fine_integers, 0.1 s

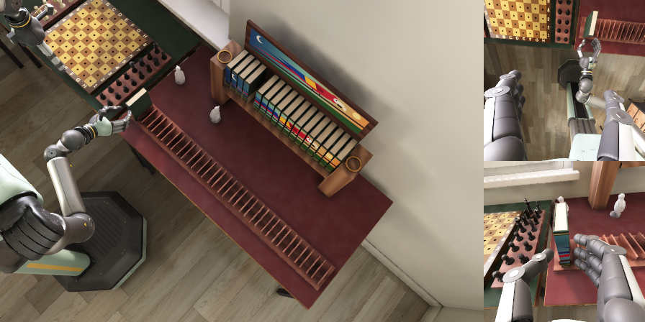R 515 63 127, 91 0 -42, 0 -100 0, 32, tips 0 -26 145, 23 24 147, 0 24 146, -23 24 147. L 434 191 507, 0 0 -100, 0 -100 0, 126, tips 0 76 145, 23 -74 147, 0 -74 147, -23 -74 147. Base. Camera 300 -662 1552, 26 16 -95, 67 -74 6
51546,6337,12700,26457,-29,16930,3175,0,-2585,14468,2303,2369,14677,0,2360,14616,-2303,2367,14672,43397,19111,50719,-31414,0,30,12610,0,7575,14486,2303,-7408,14653,0,-7408,14653,-2303,-7408,14653,0,0,0

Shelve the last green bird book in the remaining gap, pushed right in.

53996,6206,12303,26466,-51,16932,3191,0,-2587,14463,2303,2352,14678,0,2369,14610,-2303,2350,14659,43406,19131,50713,-31409,0,32,12610,0,7576,14485,2303,-7410,14652,0,-7410,14652,-2303,-7410,14652,2,14,2
